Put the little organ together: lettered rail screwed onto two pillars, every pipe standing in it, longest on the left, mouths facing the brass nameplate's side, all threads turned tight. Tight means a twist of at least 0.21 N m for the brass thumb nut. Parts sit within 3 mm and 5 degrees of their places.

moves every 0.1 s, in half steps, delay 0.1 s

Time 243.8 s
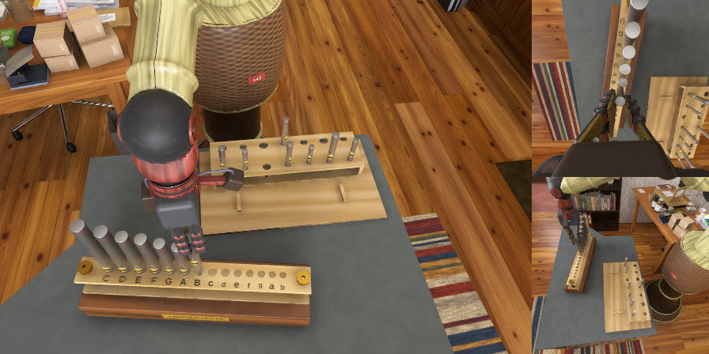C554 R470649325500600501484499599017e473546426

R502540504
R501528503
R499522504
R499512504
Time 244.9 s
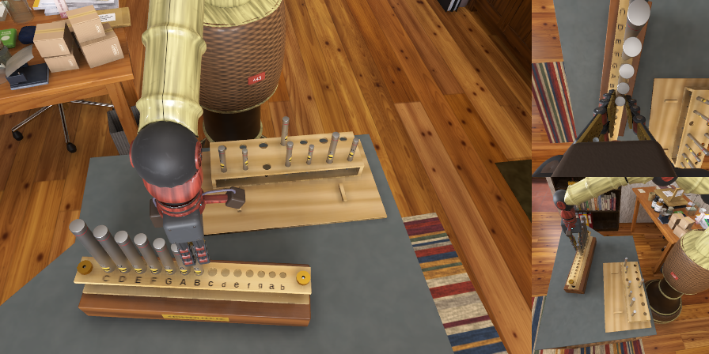C554 R471659325500600501484499599017e473551423

hold
hold
hold
hold
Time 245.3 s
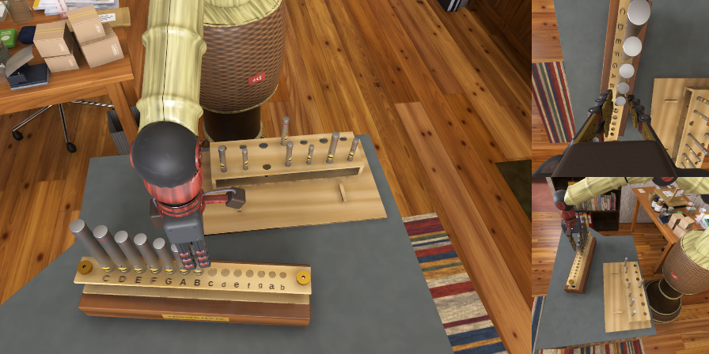C554 R471659325500600501484499599030e473551423

hold
hold
hold
R501462503
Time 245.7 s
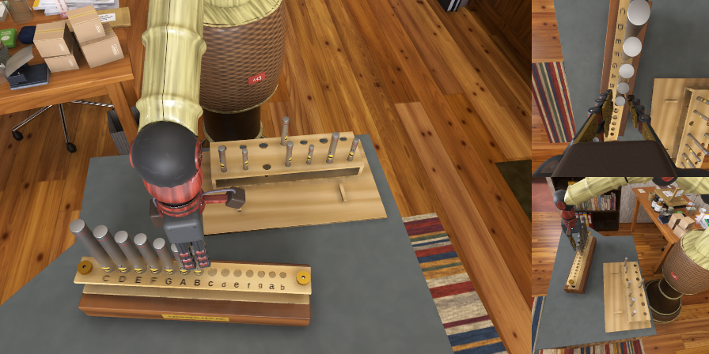C554 R471659325500600501484499599030e473551423

R503428507
R516398520
R534404544500502500500
R559440567500504500500
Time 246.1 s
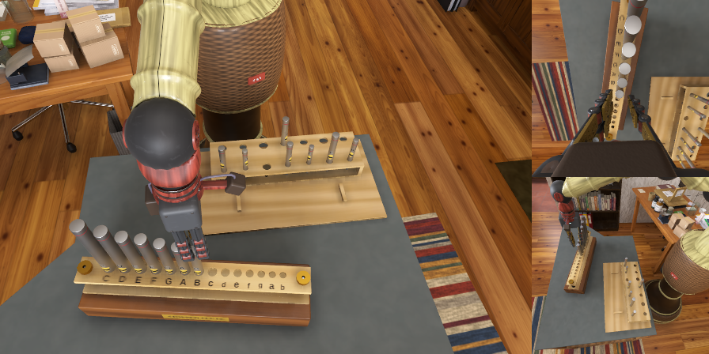C554 R472648326500600501484499599030e473544427

R577486587503506499500
R586518595503508499500
R584522594500508500500
R582524597500506500500
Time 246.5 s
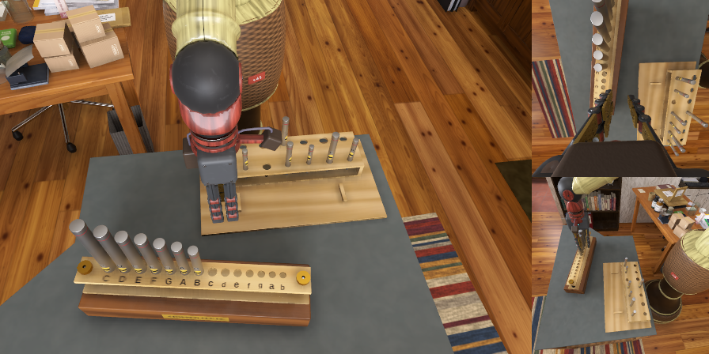C554 R484641339500600501487499599030e480530438

R582522597501506498500
R583522595501506498500
R583524595503506499500
R585524597502506501500
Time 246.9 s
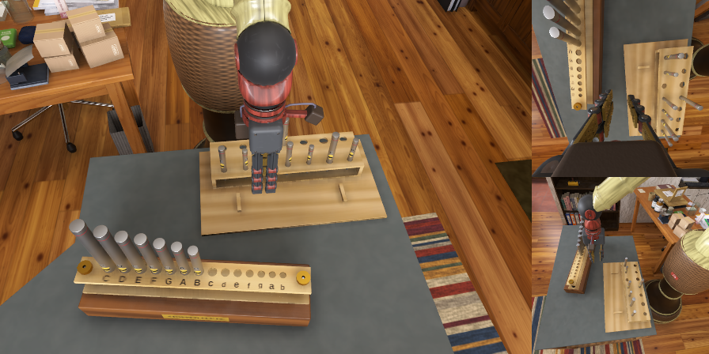C554 R503648361500600500492500600030e488522449

R585524597501508498500
R585522597501508498500
R583522595501506498500
R583524595501506498500
